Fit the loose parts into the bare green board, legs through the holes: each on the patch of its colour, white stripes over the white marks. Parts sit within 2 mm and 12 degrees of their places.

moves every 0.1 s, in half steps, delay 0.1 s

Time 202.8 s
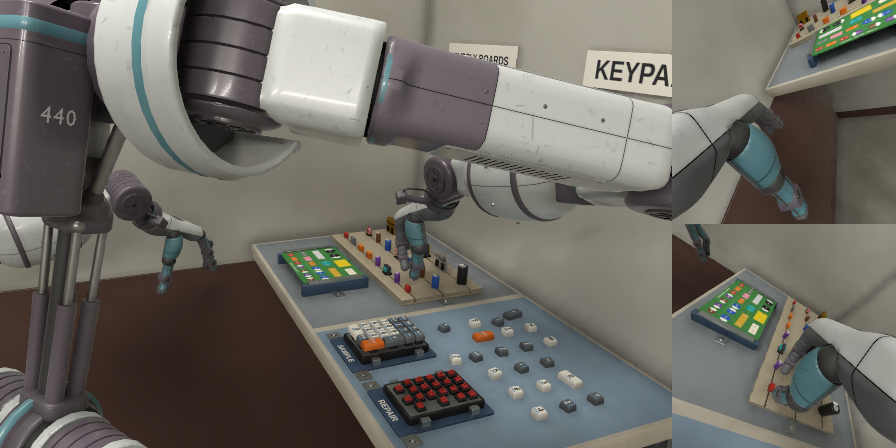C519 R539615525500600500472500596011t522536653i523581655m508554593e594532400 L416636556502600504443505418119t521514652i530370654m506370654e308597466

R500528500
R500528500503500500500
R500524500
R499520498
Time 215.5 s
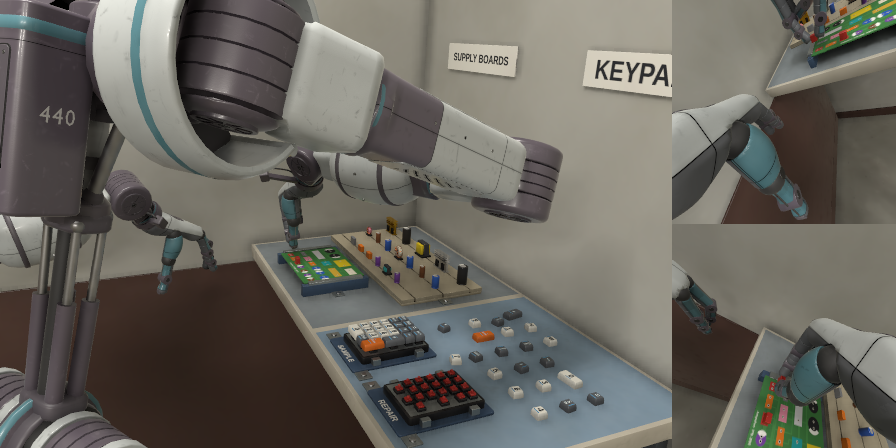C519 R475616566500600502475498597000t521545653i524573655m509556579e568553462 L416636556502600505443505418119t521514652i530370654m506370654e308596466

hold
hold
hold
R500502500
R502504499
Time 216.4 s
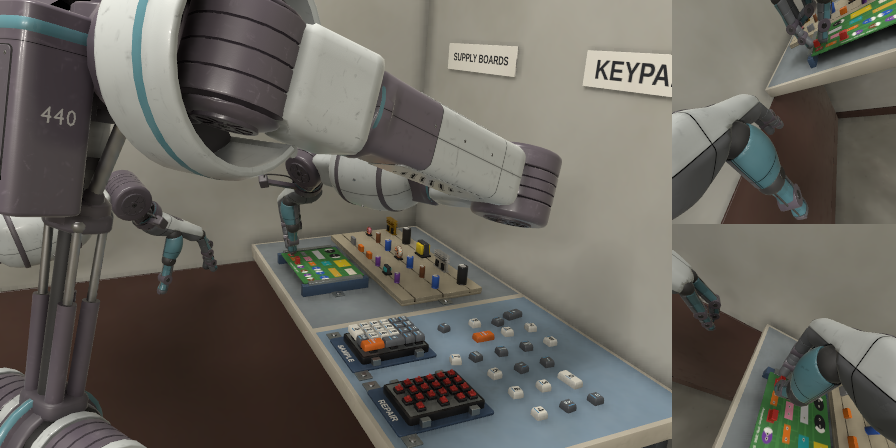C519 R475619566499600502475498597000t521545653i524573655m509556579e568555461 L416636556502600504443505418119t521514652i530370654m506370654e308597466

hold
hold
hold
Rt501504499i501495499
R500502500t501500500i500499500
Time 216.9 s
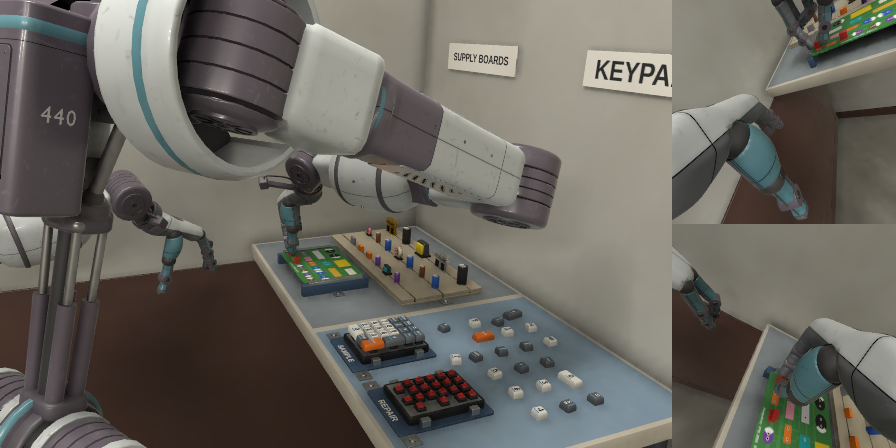C519 R475619566499600502475498597000t521545653i524573655m509556579e567555461 L416636556502600504443505418119t521514652i530370654m506370654e308597466

Rt500499500i500501500
R500500500
Rt500499500i500501500
Rt500499500i500501500
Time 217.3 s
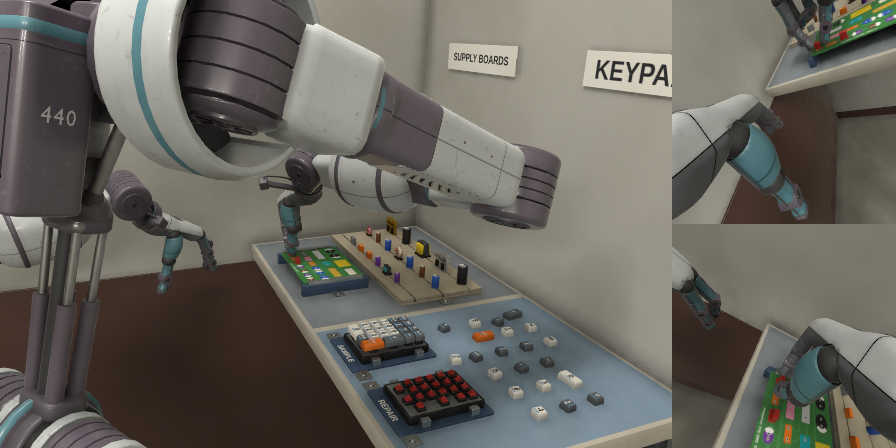C519 R475619566499600502475498597002t522543653i524575655m509556579e567555461 L416636556502600504443505418119t521514652i530370654m506370654e308597466

Rt500496500i500504500
Rt500497500
Rt500497500i500502500m500499503
R500498500i500499500m500498505
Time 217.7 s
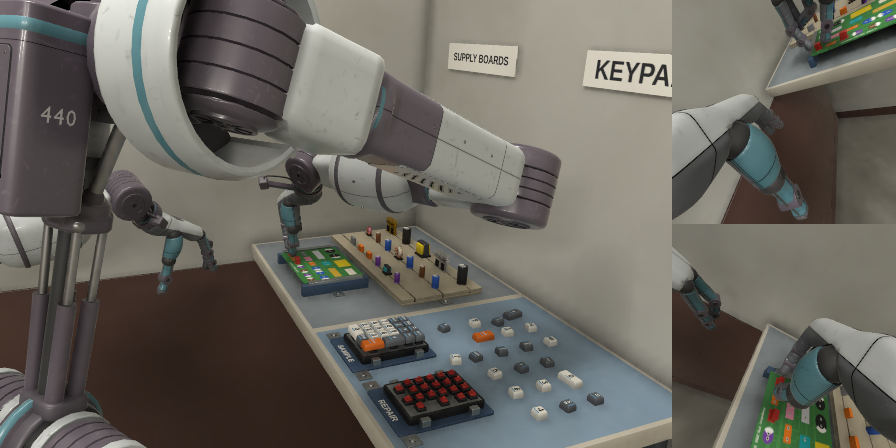C519 R475619566499600502475498597007t521540653i524578655m509556579e567555461 L416636556502600504443505418119t521514652i530370654m506370654e308597466

R503482497t500496500i499502500m500500506
R510460494500502500500m500500504
R541448483500506500500m500498505e532466473
R572448467500510500500m500498506e549462447
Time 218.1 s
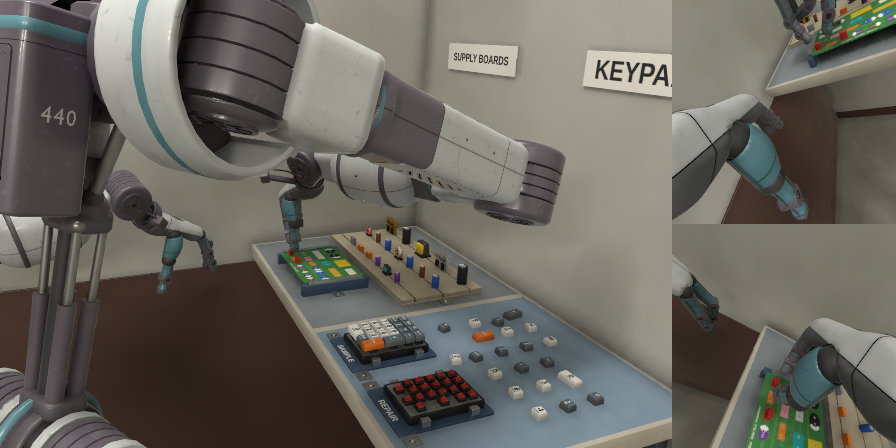C519 R476614565499600502476498597011t521536653i523580655m509555585e569554461 L416636556502600504443505418119t521514652i530370654m506370654e308597466

R603460454500514500500e560464422
R613472447500516500500e559470409
R619480448497518500500m500501502e555472405
R617484449497518500500e548472403
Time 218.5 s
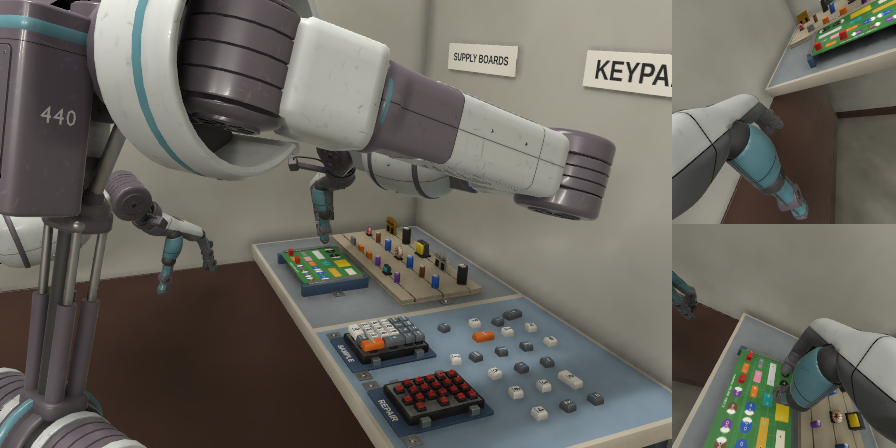C519 R496607556500600503486497599010t521536653i523581655m509553591e579547447 L416636556502600504443505418119t521514652i530370654m506370654e307597466

R616494447497518500500m500501502e541476401
R617498446499518498500e537476399
R619504445497518500500e531476402
R619506448497518500500e527478403
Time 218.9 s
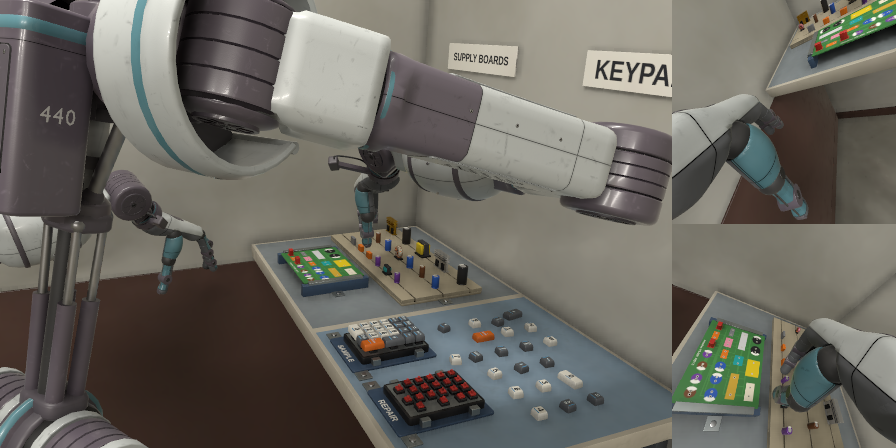C519 R520605545500600501498499600011t521536653i523581655m509554593e588542427 L416636556502600504443505418119t521514652i530370654m506370654e307596466

R617510449500516500500e520478406
R613518450499516498500e515482410
R601524455499516498500e508486424
R585528464499514498500
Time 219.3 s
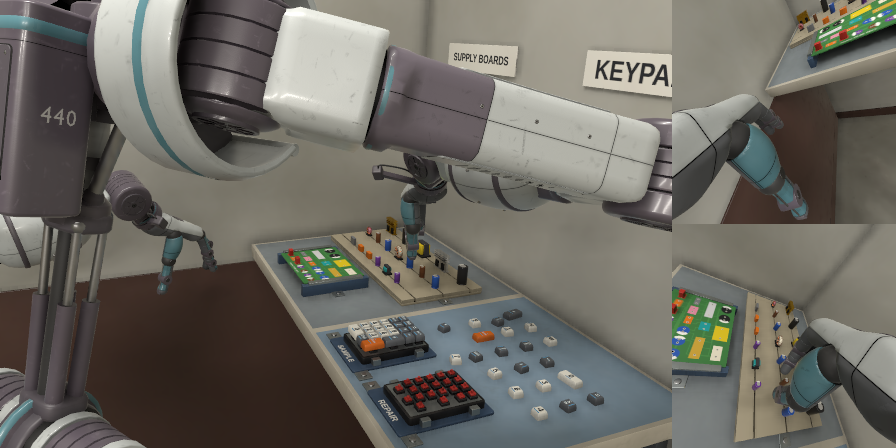C519 R543608535500600501510499600011t521536653i523581655m509554593e592537408 L416636556502600504443505418119t521514652i530370654m506370654e307597466

R556536476
R531536487500504500500
R510522496500502500500
hold
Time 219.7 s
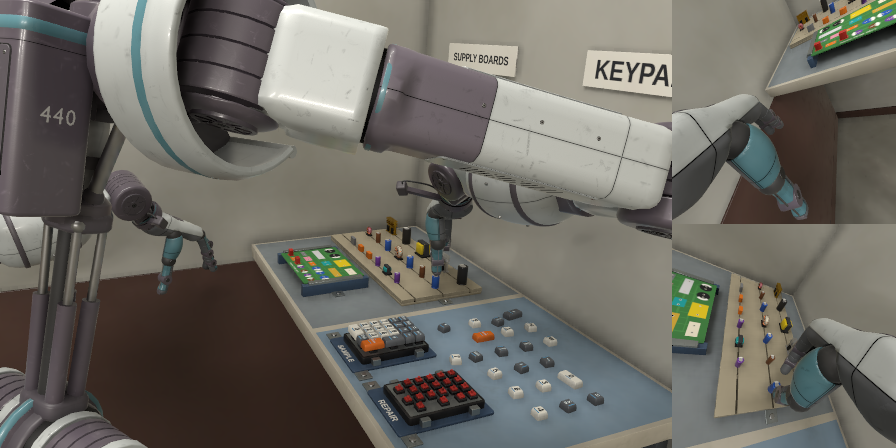C519 R554614530500600500515500599011t521536653i523581655m509554593e592537399 L416636556502600504443505418119t521514652i530370654m506370654e308596466

hold
hold
R500510500
R500518500
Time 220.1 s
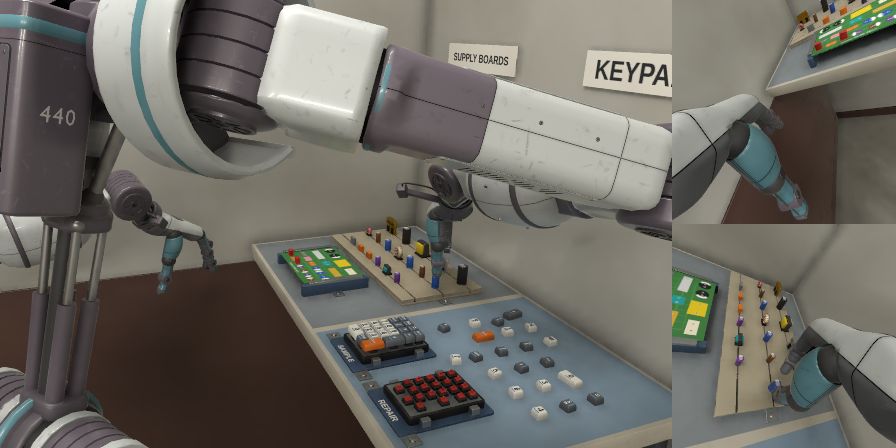C519 R553615530500600500515500599011t521536653i523581655m509554593e592538399 L416636556502600505443505418119t521514652i530370654m506370654e308596466

R500524500
R501520502
R501516502
R500512500
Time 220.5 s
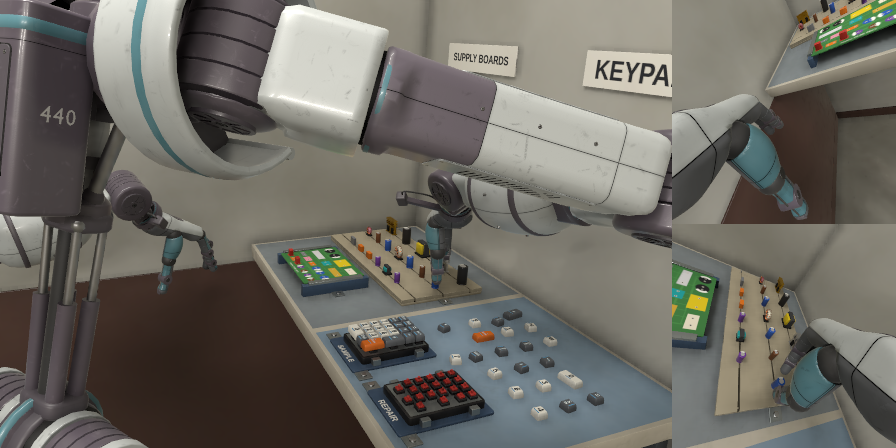C519 R554619530500600500515500599011t521536653i523581655m509554593e592540399 L416636556502600504443505418119t521514652i530370654m506370654e308596466

hold
hold
hold
R500502500t500502500i500497500
Rt500505500i501494500
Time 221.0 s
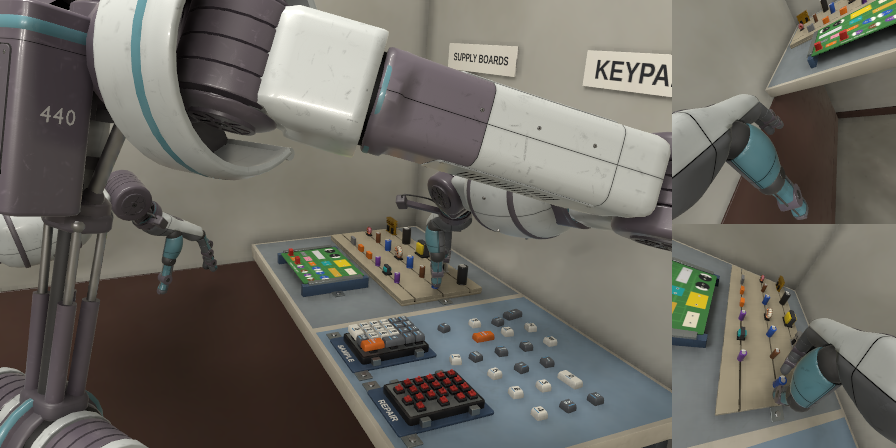C519 R554620530500600500515500599011t521536653i523581655m509554593e592540399 L416636556502600505443505418119t521514652i530370654m506370654e308596466

Rt500505500i501494500
Rt500505500i501494500
Rt500505500i501495500
Rt500502500i500498500
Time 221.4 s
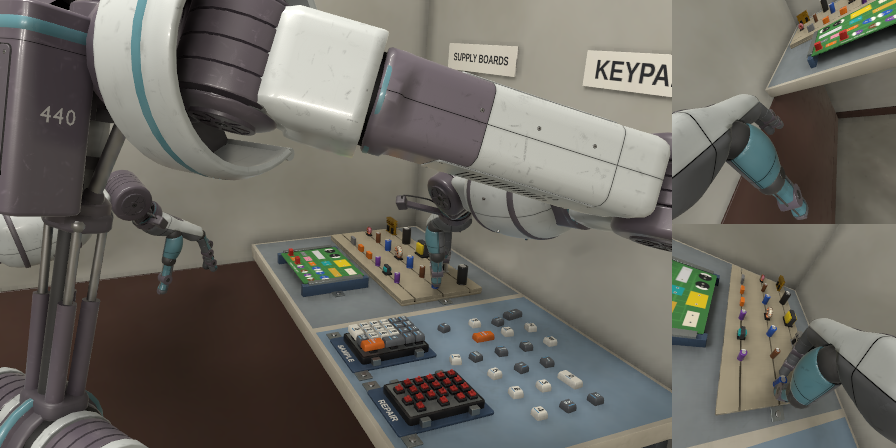C519 R554621530500600500515500599003t521541653i524574655m509554593e592541399 L416636556502600504443505418119t521514652i530370654m506370654e308596466

Rt500503499i500496499
Rt501506497i501493497m500500497
Rt501509497i502490497m500499496
R496488501500496500500
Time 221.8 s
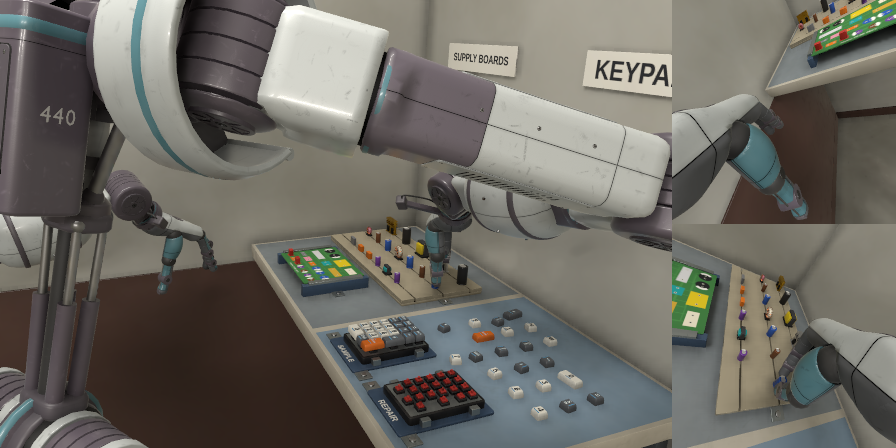C519 R554621530500600500515500599001t521542653i524573655m509554591e592541399 L416636556502600504443505418119t521514652i530370654m506370654e308596466

R490468501500486500500t501509498m500500496
R480456501500468500500i501491497m500500496e510464502
R466462503500446500500m500500496e511458509
R456470504500430500500m500500496e509460519
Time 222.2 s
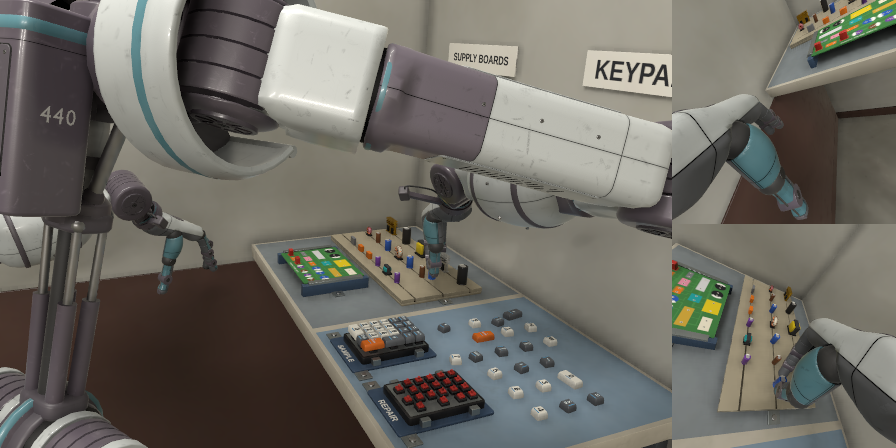C519 R551615531501600500501500600000t521542653i524572655m509554586e593537399 L416636556502600505443505418119t521514652i530370654m506370654e308597466

R453478504501426502500e508460530
R453484504500426503500m500500496e507466539
R453490504500428503500e502482546
R451488505500424503500m500501497e495502552
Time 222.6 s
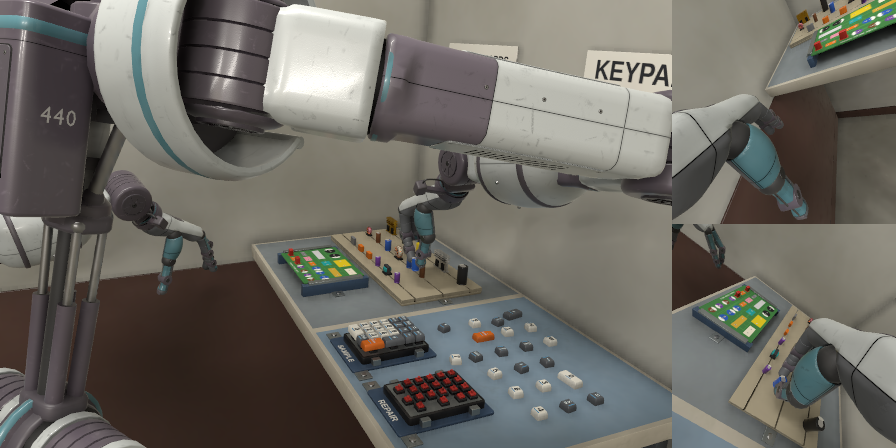C519 R541611531501600501452500588000t521542653i524572655m509554582e594530404 L416636556501600504443504418119t521514652i530370654m506370654e308597466

R450490506500420503500e486538554
R446494505500414503500e480558565
R439500503498406501500m500501499
R433496505498398501500
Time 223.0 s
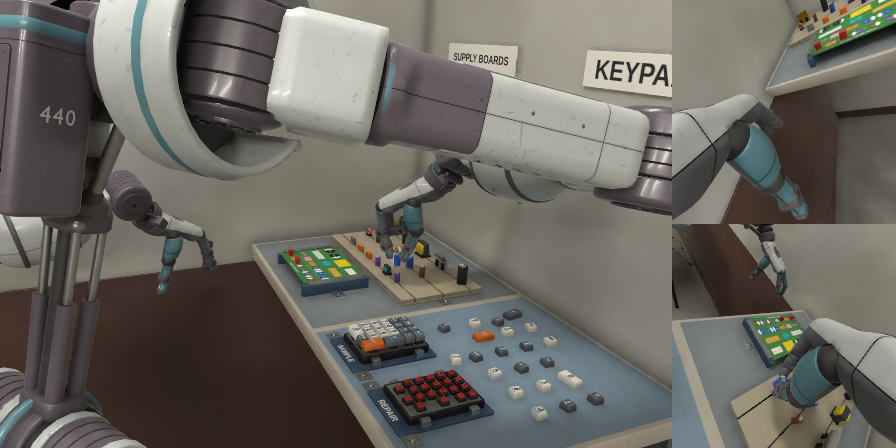C519 R531609532499600501413499549001t521542653i524572655m509555580e592535415 L416636556501600504443504418119t521514652i530370654m506370654e308597466

R427496507498392501500
R427500507496390501500e453512638
R429502506497390500500e446502642
R429502506497390500500e439494640
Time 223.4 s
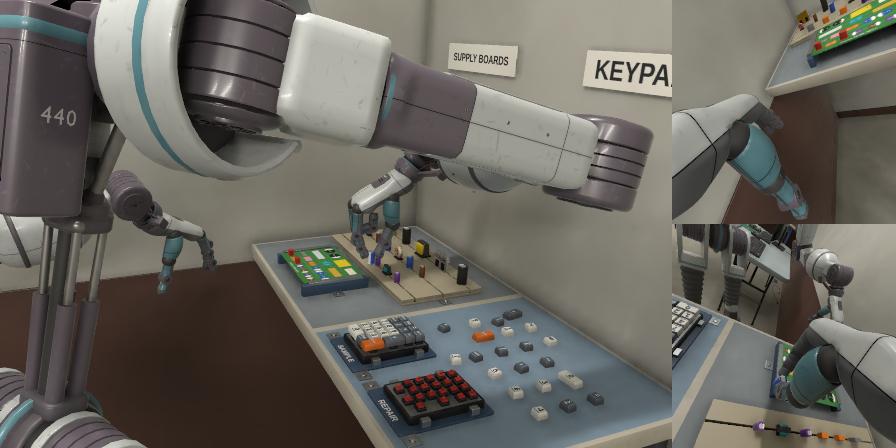C519 R517608533498600500403498477001t521542653i524572655m509555579e585540437 L416636556501600505443504418119t521514652i530370654m506370654e308597466

R427506505497390500500e432484638
R427510505496390498500e425482633
R427514505497392497500e419486623
R430520505497398497500e421478610
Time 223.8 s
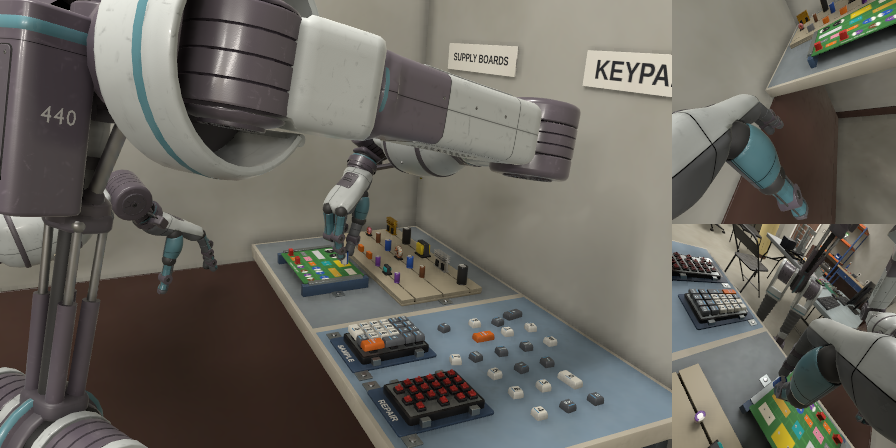C519 R504610534498600498444497417001t521542653i524572655m509555579e573538463 L416636556501600505443505418119t521514652i530370654m506370654e308597466

R449522505499422498500e437460589
R470522502499452498500e457458561
R489520499499478498500e478476530
R496512498
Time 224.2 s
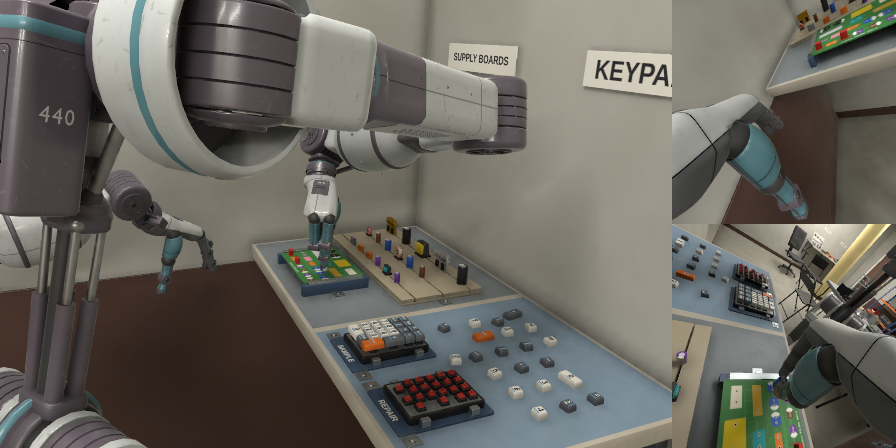C519 R494614534500600497488497401001t521542653i524572655m509555579e561532481 L416636556502600504443505418119t521514652i530370654m506370654e308597466

hold
hold
hold
R501500502502506499500
R505502503503510500500
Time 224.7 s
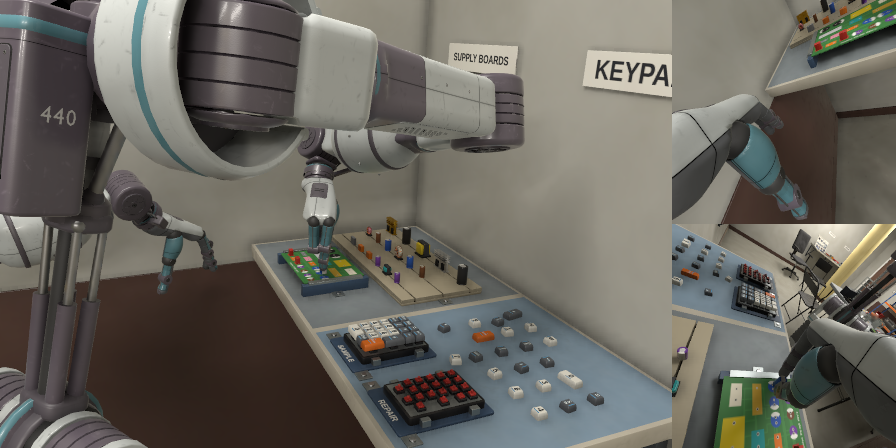C519 R494615534500600497490497401001t521542653i524572655m509555579e559531482 L416636556502600504443505418119t521514652i530370654m506370654e308597466

R505504503
R503506500
hold
R499504498
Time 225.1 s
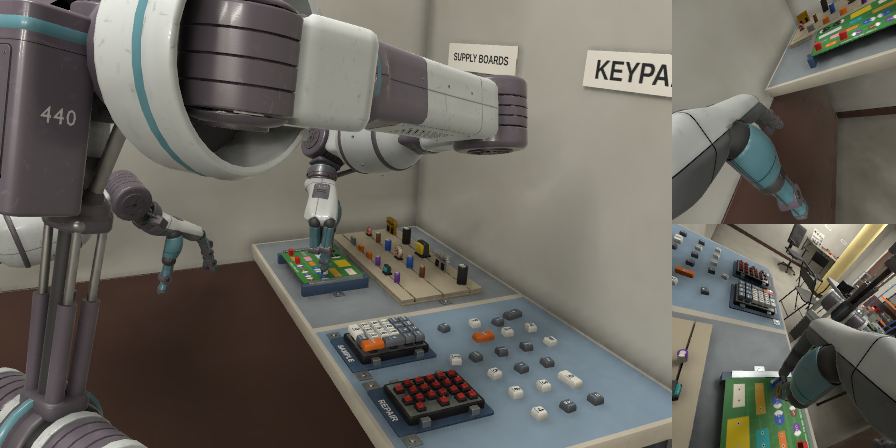C519 R495616535500600498485498401001t521542653i524572655m509555579e560532481 L416636556502600504443505418119t521514652i530370654m506370654e308597466

R500504500
R500506500
hold
hold
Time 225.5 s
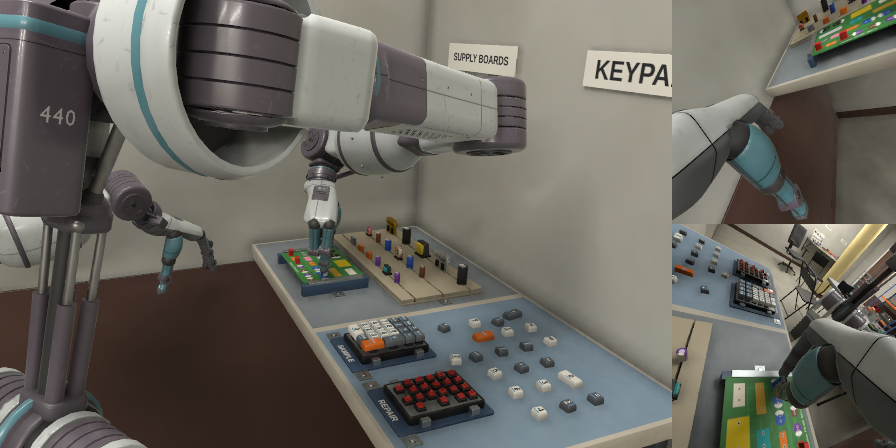C519 R495617535500600498486498401001t521542653i524572655m509555579e560532481 L416636556502600504443505418119t521514652i530370654m506370654e308597466

hold
R500504500t501507498i501493498
R500508500t500502499i500498499
R500506500t500499500i500501500
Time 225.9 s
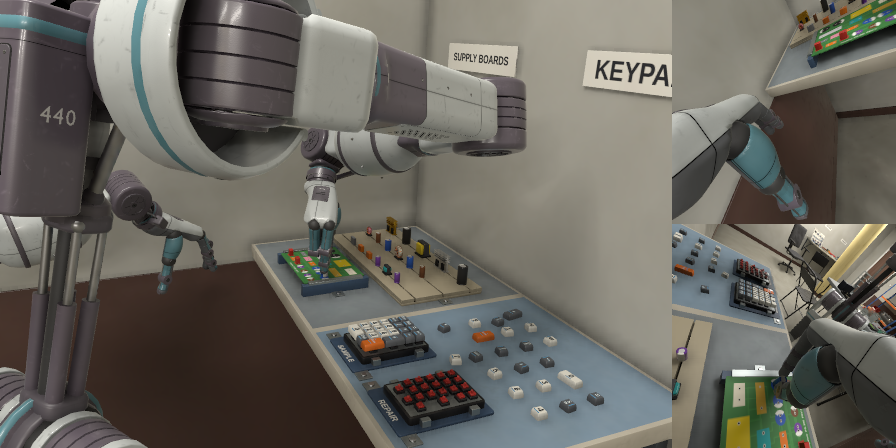C519 R495617535500600498486498401002t521542653i524572655m509555579e560533481 L416636556502600505443505418119t521514652i530370654m506370654e308597466

hold
Rt500499500i500501500
Rt500499500
Rt500497500i499503500
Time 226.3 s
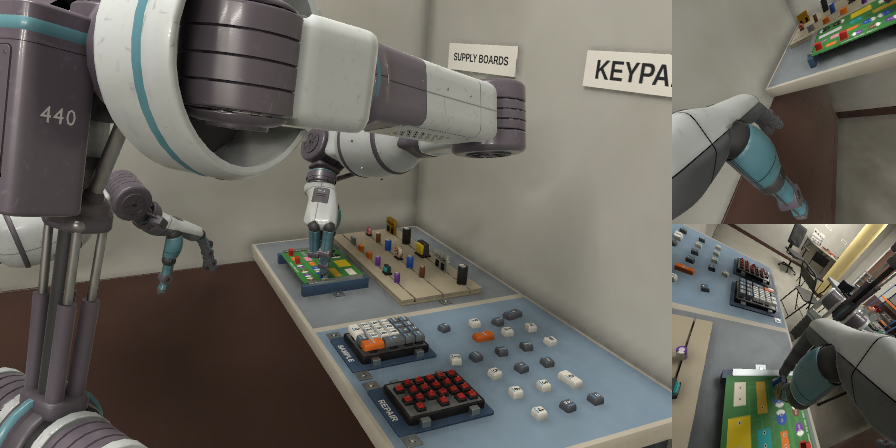C519 R495618535500600498486498401004t521540653i524574655m509555579e560533481 L416636556502600504443505418119t521514652i530370654m506370654e308597466

Rt500496500i499504500
Rm500500501
R501496502500502500500t500499500i500503500m500500502
R504482507500506500500m500499509
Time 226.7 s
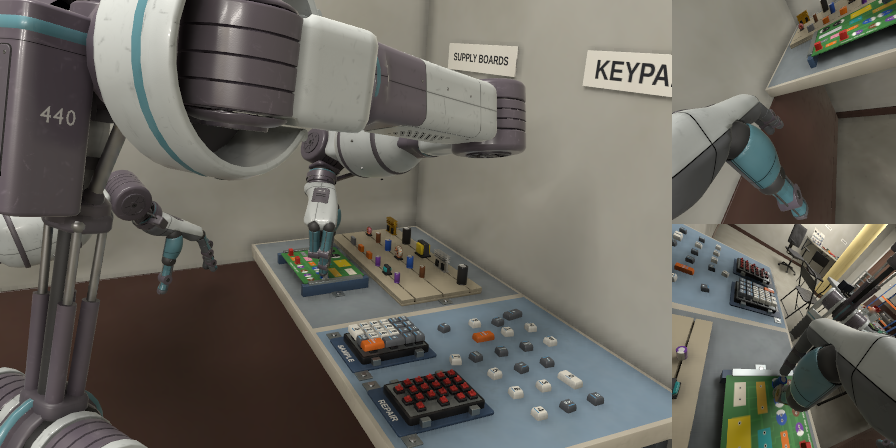C519 R495618535500600498486498401009t521537653i523578655m509555579e560533481 L416636556502600504443505418119t521514652i530370654m506370654e308597466

R509464519500514500500i500501500m500499506
R522460553500536500500m500497507e503480503
R538468586500560500500m500498505e498488507
R550480613502576499500e492500509
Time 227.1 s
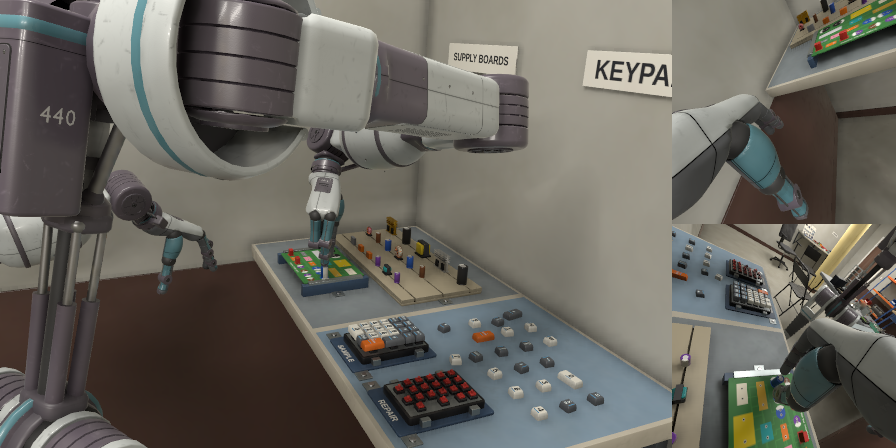C519 R497612539500600498474498403009t521537653i523579655m509554587e561531481 L416636556502600505443505418119t521514652i530370654m506370654e308597466

R553492623502582499500e486508512
R553502626503586500500m499501502e481512514
R553512623504584499500e478516517
R547520610503576497500m500501501e478518517
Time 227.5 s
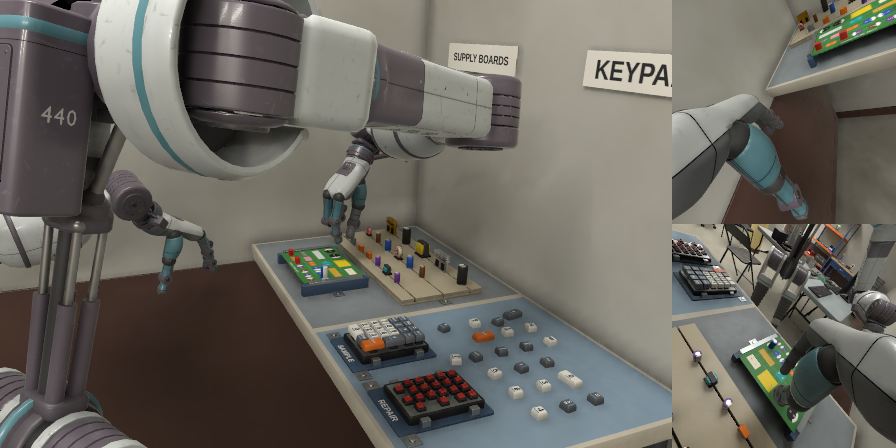C519 R507609562499600498428498431009t521537653i523579655m509552591e558531484 L416636556501600504443505418119t521514652i530370654m506370654e308597466

R540528592503564497500m500502501e478520517
R528534563504544499500m500501501e481520511
R517534535504526499500e487516503
R506526513
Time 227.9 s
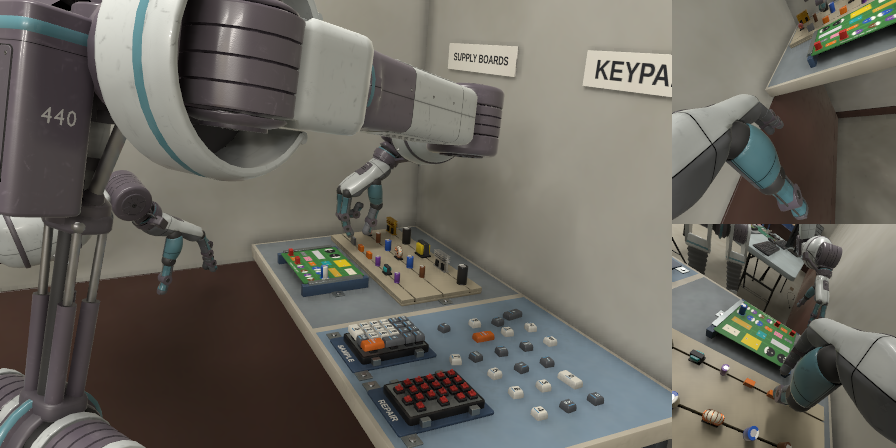C519 R515614581500600498405499469009t521537653i523579655m509554592e552535488 L416636556502600504443505418119t521514652i530370654m506370654e308597466

hold
hold
R500500500
hold
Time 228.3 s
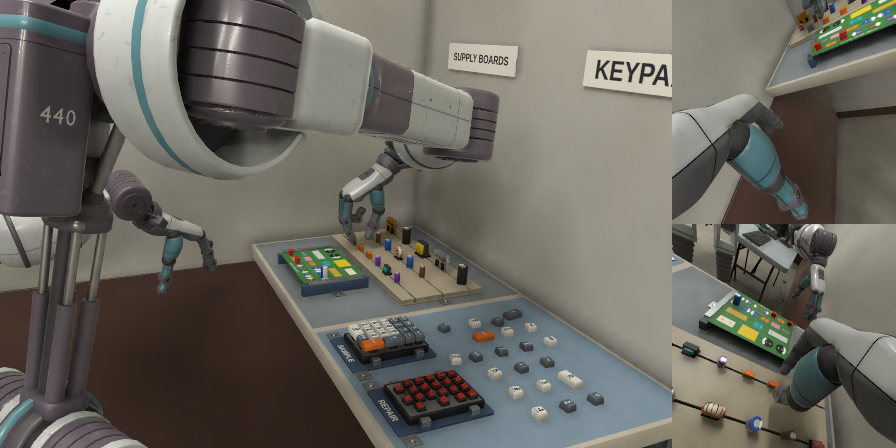C519 R516617583500600500404500473009t521537653i523579655m508554593e551537488 L416636556502600505443505418119t521514652i530370654m506370654e308596466

hold
R500508500t500501500i500498500
R502516499t500502500
R502524499t501505499i501494499m500500498
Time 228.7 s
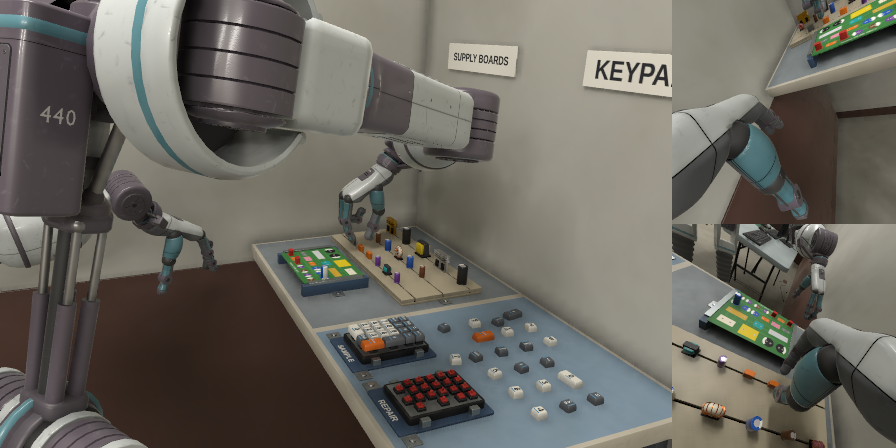C519 R516618583500600500404500473009t521537653i523579655m508554593e551537488 L416636556502600505443505418119t521514652i530370654m506370654e308596466

R500522500t500499500i500499500m500501500
R500516500t500500501m500500501
R500510500
R500504500t500501500
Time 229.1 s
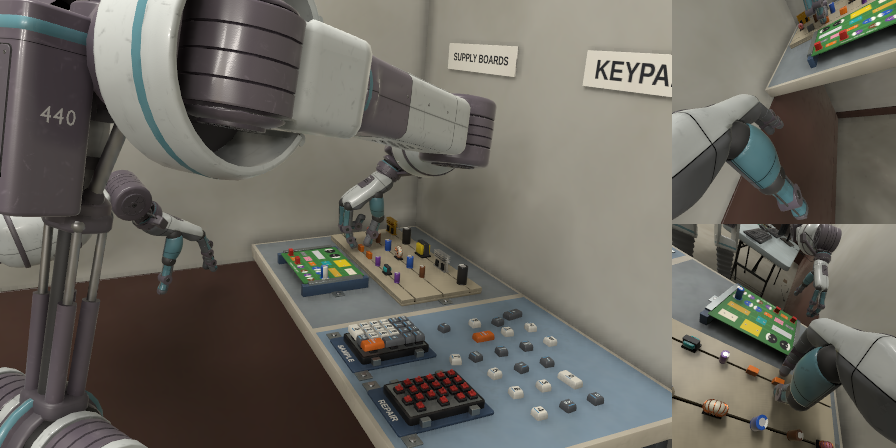C519 R515622583500600500404500473007t521539653i524576655m508555592e550540488 L416636556502600504443505418119t521514652i530370654m506370654e308597466

hold
hold
hold
R500502500t500501500i500498500
Rt500504500i501495500
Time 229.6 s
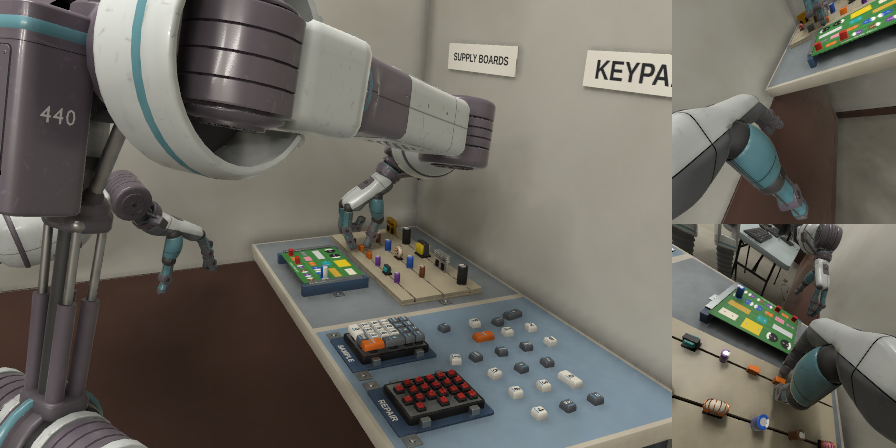C519 R515623583500600500404500473006t521540653i524577655m508554593e549540488 L416636556502600504443505418119t521514652i530370654m506370654e308596466

R500502500i501494500
Rt500504500i501494500
Rt500504500i501494500
Rt500504500i501494500
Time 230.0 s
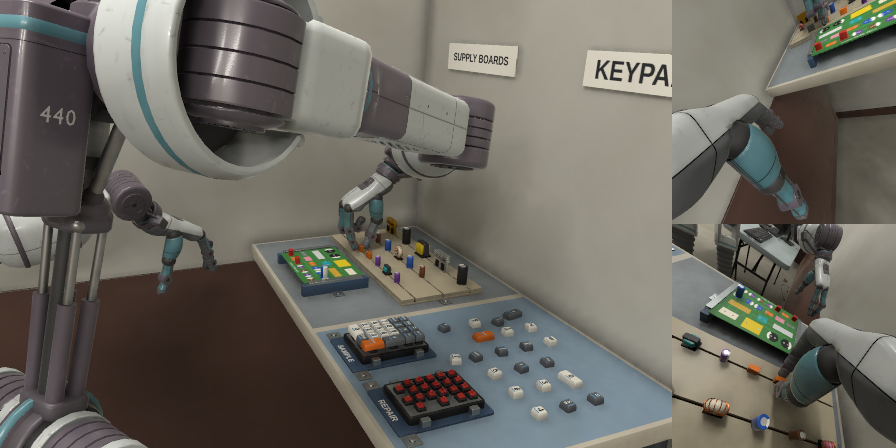C519 R516623583500600500404500473000t522543653i524571655m508554593e549540488 L416636556502600504443505418119t521514652i530370654m506370654e308596466

Rt500502499i500497499m500500499
Rt500505498i500494497m500500497
Rt501509497i501491496m500499496
Rm500500496
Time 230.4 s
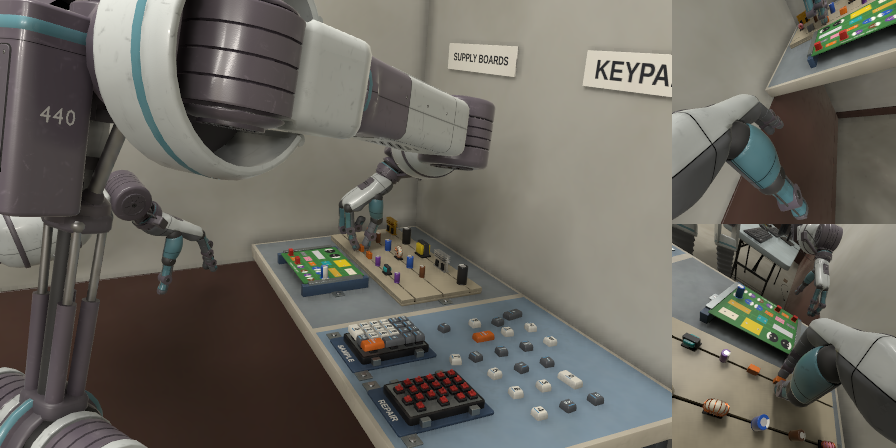C519 R515623583500600500404500473000t521544653i524569655m508554591e549540488 L416636556502600504443505418119t521514652i530370654m506370654e308596466

R500496500t501510497m500500496
R499480498m500500496
R490460495m500500496
R462448480e532470483
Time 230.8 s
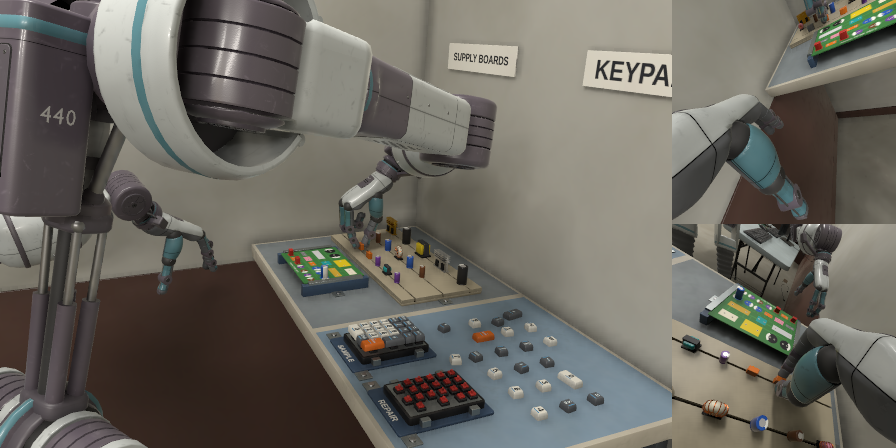C519 R515621583500600500404500473000t521545653i524569655m508554586e550540488 L416636556502600504443505418119t521514652i530370654m506370654e308597466

R430450462498502501500t501509498m500500496e540472473
R406462446e540484470
R397474441500504503500m500500496e533494471
R392492440e522504476
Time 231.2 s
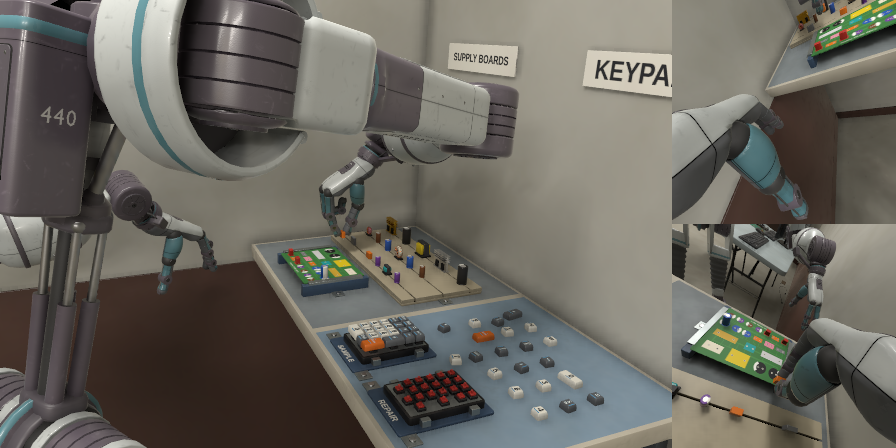C519 R501612575500600500403500474000t521545653i524569655m509554582e557534484 L416636556502600504443505418119t521514652i530370654m506370654e308597466

R395502440498504504500m500501497e513508484
R407516448e505516490
R424524458498502504500e500520494
R450528472
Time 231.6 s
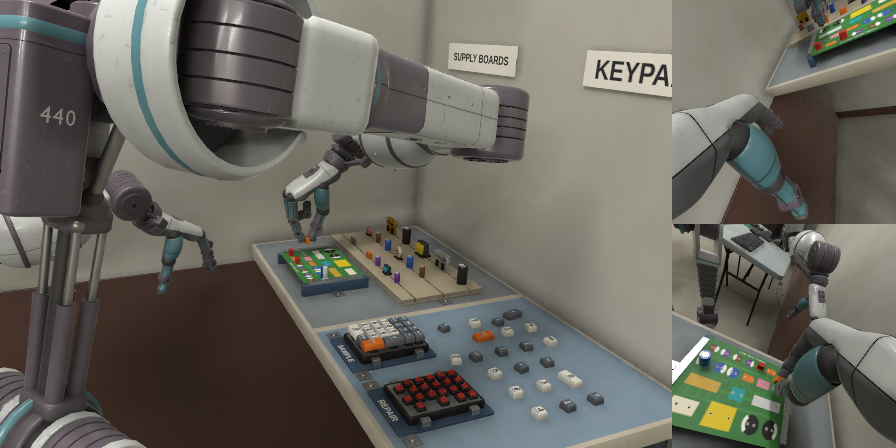C519 R482613564499600500403499476000t521545653i524569655m509555579e560535480 L416636556502600504443504418119t521514652i530370654m506370654e308597466

R473530484
R490522495
R496510498
R500500500
